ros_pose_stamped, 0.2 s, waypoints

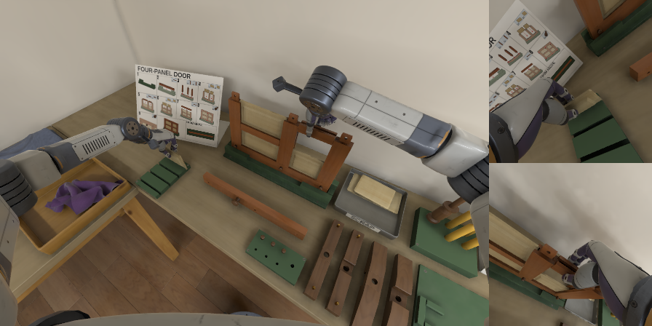R 618 -161 281, 4 -2 -100, 88 -47 4, 18, tips 15 33 126, 21 67 128, 4 66 128, -10 41 66, -21 39 60. L 669 340 82, 0 0 -100, -87 50 0, 5, tips 15 -37 125, 21 -57 126, 3 -57 126, -10 -40 66, -22 -39 59. Base. Head 4 50. Camera 127 5 696, 64 5 -77, 7 -100 0
right_pose: {position: {x: 0.6178, y: -0.1610, z: 0.2805}, orientation: {x: 0.856, y: 0.516, z: 0.010, w: 0.017}}
right_gripper: {position: 0.0181}
right_thumb: {thumb_x: 0.0152, thumb_y: 0.0331, thumb_z: 0.1259}
right_index: {index_x: 0.0213, index_y: 0.0665, index_z: 0.1278}
right_middle: {middle_x: 0.0035, middle_y: 0.0659, middle_z: 0.1281}
right_ring: {ring_x: -0.0097, ring_y: 0.0405, ring_z: 0.0659}
right_little: {little_x: -0.0213, little_y: 0.0390, little_z: 0.0599}
left_pose: {position: {x: 0.6689, y: 0.3397, z: 0.0818}, orientation: {x: 0.500, y: -0.866, z: 0.003, w: 0.000}}
left_gripper: {position: 0.0054}
left_thumb: {thumb_x: 0.0151, thumb_y: -0.0370, thumb_z: 0.1252}
left_index: {index_x: 0.0212, index_y: -0.0574, index_z: 0.1265}
left_middle: {middle_x: 0.0033, middle_y: -0.0573, middle_z: 0.1265}
left_ring: {ring_x: -0.0096, ring_y: -0.0402, ring_z: 0.0661}
left_little: {little_x: -0.0215, little_y: -0.0392, little_z: 0.0592}
base: {forward: 0.0000, left: 0.0000, turn_left: 0.000}
head: {pan: 0.071, tilt: 0.874}

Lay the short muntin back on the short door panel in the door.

right_pose: {position: {x: 0.6188, y: -0.1617, z: 0.2498}, orientation: {x: 0.856, y: 0.516, z: 0.012, w: 0.013}}
right_gripper: {position: 0.0031}
right_thumb: {thumb_x: 0.0155, thumb_y: 0.0606, thumb_z: 0.1160}
right_index: {index_x: 0.0206, index_y: 0.0537, index_z: 0.1247}
right_middle: {middle_x: 0.0043, middle_y: 0.0524, middle_z: 0.1229}
right_little: {little_x: -0.0211, little_y: 0.0390, little_z: 0.0600}
left_pose: {position: {x: 0.6688, y: 0.3398, z: 0.0813}, orientation: {x: 0.500, y: -0.866, z: 0.002, w: 0.001}}
left_gripper: {position: 0.0000}
left_thumb: {thumb_x: 0.0149, thumb_y: -0.0580, thumb_z: 0.1174}
left_index: {index_x: 0.0208, index_y: -0.0490, index_z: 0.1239}
left_middle: {middle_x: 0.0042, middle_y: -0.0480, middle_z: 0.1223}
left_ring: {ring_x: -0.0096, ring_y: -0.0397, ring_z: 0.0655}
left_little: {little_x: -0.0214, little_y: -0.0393, little_z: 0.0592}
base: {forward: -0.0001, left: -0.0001, turn_left: 0.000}
